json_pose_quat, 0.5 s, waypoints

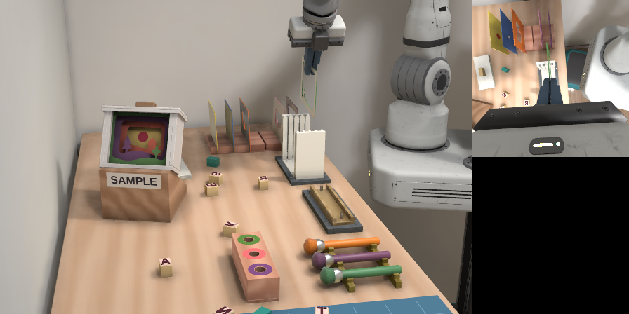R 315 168 1039, 13 -40 -91, -95 -30 0, 1. Camera 249 1658 1364, 15 -93 -34, -99 -15 -1
{"arm": {"position": [0.315, 0.168, 1.039], "rotation": [0.128, 0.789, -0.576, 0.173], "gripper": 0.001}}

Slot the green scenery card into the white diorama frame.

{"arm": {"position": [0.300, 0.188, 1.028], "rotation": [0.133, 0.788, -0.575, 0.175], "gripper": 0.005}}
